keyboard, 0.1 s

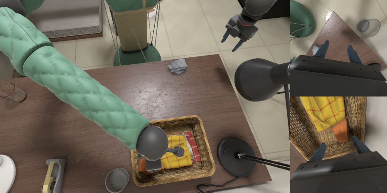R 16 608 11, 2 99 -14, 13 -14 -98, 85. L 402 557 514, 0 100 0, 57 0 -82, 60. Base. Camera 740, -1 92 40, 100 1 0

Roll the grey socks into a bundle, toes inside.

R> d1 r5 w3
